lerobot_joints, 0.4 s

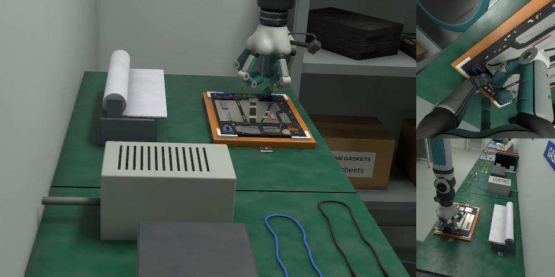R joints -10 58 118 0 4 1, 441 66 36, 0 0 -100, 99 15 0, 22, tips 0 3 145, 26 -8 108, 16 22 108, -15 22 108, -26 -8 108. Torso joints 866. Base. Camera 503 1506 488, 4 -93 -37, -100 -6 6
{"j1.pos": -9.7, "j2.pos": 57.8, "j3.pos": 118.4, "j4.pos": 0.5, "j5.pos": 3.9, "j6.pos": 0.7, "grip.pos": 14, "thumb_x.pos": 0.0, "thumb_y.pos": 2.6, "thumb_z.pos": 144.7, "index_x.pos": 25.7, "index_y.pos": -8.3, "index_z.pos": 108.0, "middle_x.pos": 15.9, "middle_y.pos": 22.1, "middle_z.pos": 108.2, "ring_x.pos": -15.5, "ring_y.pos": 22.1, "ring_z.pos": 108.2, "little_x.pos": -25.6, "little_y.pos": -8.0, "little_z.pos": 108.2, "t1.pos": 866.1, "forward.pos": 0.0, "left.pos": 0.0, "turn_left.pos": 0.0}

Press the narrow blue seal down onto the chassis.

{"j1.pos": -9.6, "j2.pos": 56.8, "j3.pos": 119.0, "j4.pos": 0.4, "j5.pos": 4.2, "j6.pos": 0.7, "grip.pos": 14, "thumb_x.pos": 0.0, "thumb_y.pos": -2.7, "thumb_z.pos": 147.7, "index_x.pos": 25.9, "index_y.pos": -8.3, "index_z.pos": 107.9, "middle_x.pos": 15.9, "middle_y.pos": 22.3, "middle_z.pos": 108.1, "ring_x.pos": -15.5, "ring_y.pos": 22.2, "ring_z.pos": 108.1, "little_x.pos": -25.7, "little_y.pos": -8.1, "little_z.pos": 108.2, "t1.pos": 865.9, "forward.pos": 0.0, "left.pos": 0.0, "turn_left.pos": 0.0}
